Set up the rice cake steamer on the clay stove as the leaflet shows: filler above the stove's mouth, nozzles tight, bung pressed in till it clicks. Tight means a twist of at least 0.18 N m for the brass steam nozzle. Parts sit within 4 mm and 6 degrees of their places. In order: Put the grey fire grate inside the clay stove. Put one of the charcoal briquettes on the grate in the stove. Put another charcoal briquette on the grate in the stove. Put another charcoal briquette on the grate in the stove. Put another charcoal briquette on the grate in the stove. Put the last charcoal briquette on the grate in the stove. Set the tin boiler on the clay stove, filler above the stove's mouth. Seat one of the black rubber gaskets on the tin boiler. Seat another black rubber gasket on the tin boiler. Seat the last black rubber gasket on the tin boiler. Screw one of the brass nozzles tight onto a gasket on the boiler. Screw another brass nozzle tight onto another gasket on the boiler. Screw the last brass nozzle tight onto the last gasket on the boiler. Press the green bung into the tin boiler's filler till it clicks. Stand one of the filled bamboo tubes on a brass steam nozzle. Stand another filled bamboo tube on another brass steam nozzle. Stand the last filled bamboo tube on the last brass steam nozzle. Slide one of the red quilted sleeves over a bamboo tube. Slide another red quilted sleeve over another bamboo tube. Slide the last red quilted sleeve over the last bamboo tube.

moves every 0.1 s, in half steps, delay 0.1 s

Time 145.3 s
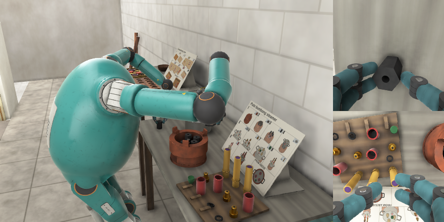C522 R546617514500600502468498595016t500483645i512516647m488516646e529577442 L484682659480598493592521533029t500524646i512478647m488478647e437582678

Lt500496499i500504499m500502499
Lt500493498i500506498m500504499
Lt500490497i500507498m500504498
Lt500493498i500505498
hold
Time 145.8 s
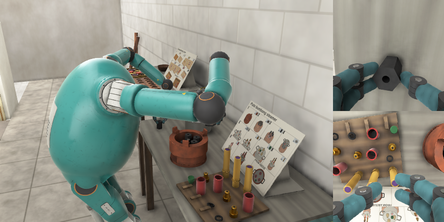C522 R546617514500600502468498595016t500483645i512516647m488516646e529577442 L484682659480598493592521533027t500523645i512479647m488479647e437582678

hold
L502482494
L504462484500498500500
L512452462500490500500
L519454441500484500500
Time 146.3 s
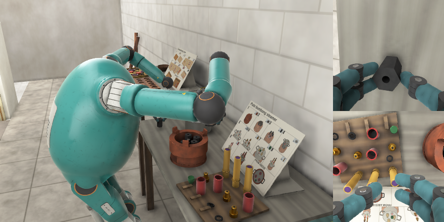C522 R546617514500600502468498595016t500483645i512516647m488516646e529577442 L485677657480598493592521534027t500523645i512479647m488479646e436580679

L526452424501480498500
L529452417501474498500
L528454414500472500500
L528454414500472500500e539490490
L528452414499472497500e540488489
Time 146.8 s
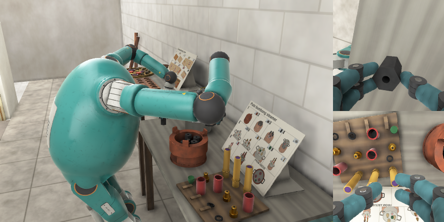C522 R546617514500600502468498595016t500483645i512516647m488516646e529577442 L491665636483598490582520554027t500523645i512479647m488479646e441578677

L530452415499472497500e546492485
L528454414500472500500e551494483
L528452414500474500500
L528452414501472498500
L528454414501472498500
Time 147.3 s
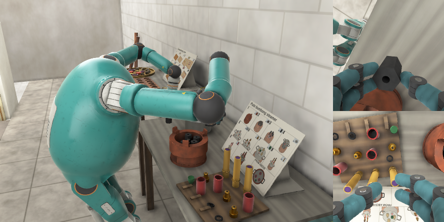C522 R546617514500600502468498595016t500483645i512516647m488515646e528577442 L499651613487598486566519573027t500523645i512479647m488479646e454575673

L528454414500472500500
L529456412500472500500
L529462410499472497500e565482454
L530472409499472497500
L529500412501472498500
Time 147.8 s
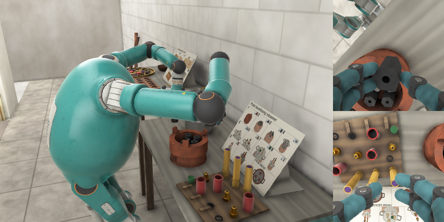C522 R546617514499600502468498595016t500483645i512516647m488516646e528577442 L506640589492598484545518587027t500523645i512479647m488479646e471572663

L527528420501474498500
L518552442500476500500
L510562467500478500500t500492498i500506499m500505499
L504558486499482497500t500491497i500507498
L502544496499488497500m500506498
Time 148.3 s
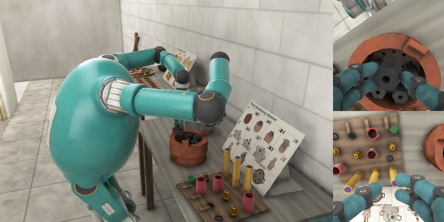C522 R546617514500600502468498595016t500483645i512516647m488516646e528577442 L511651573495598483524518595027t500523645i512479647m488479646e485578651

L500524500
hold
hold
hold
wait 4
L501514503499500502500
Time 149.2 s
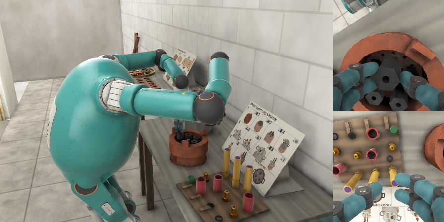C522 R546617514500600502468498595016t500483645i512516647m488516646e528577442 L511655573496598483521518596026t500523645i512479647m488479646e486581650

L501528503
L501536503501500503500
L501536503e504514495
L500532500
L498528499
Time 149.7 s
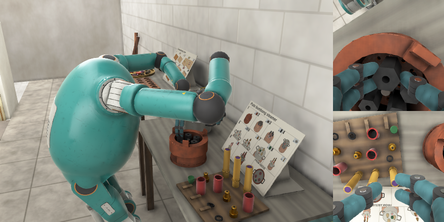C522 R546617514499600502468498595016t500483645i512516647m488516646e528577442 L512662573495598483521518596026t500523645i512479647m488479646e486585650

L500522500
L499518502t500493498i500505499m500504499
Lt500498500i500502500m500501500
L500502500t500501500i500499500m500499500
Lt500502500i500498500m500498500
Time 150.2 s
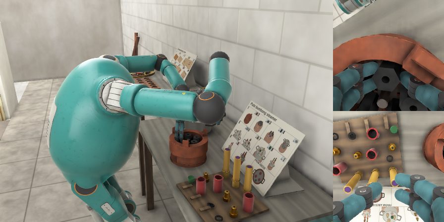C522 R546617514500600502468498595016t500483645i512516647m488516646e528577442 L511667573495598483521518596027t500523645i512479647m488479646e486588649

Lt500502500
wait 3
L502482501t500502500
L502460501t500505500i500497500m500497500
L503438497505500498500t500513500i500487500m500488500
L508426491510500498500t500514500i500484500m500485500
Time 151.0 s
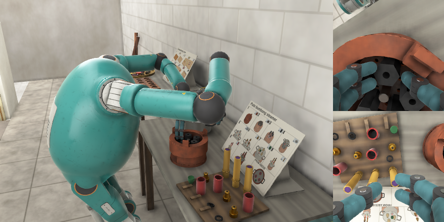C522 R546617514499600502468498595016t500483645i512516647m488516646e528577442 L512663573495598483521518596033t500526646i512476647m488476646e486586650

L518426484517500496500
L526436481519500495500m500493500e530444454
L527452483517500496500
L521468487512500497500
L512484492
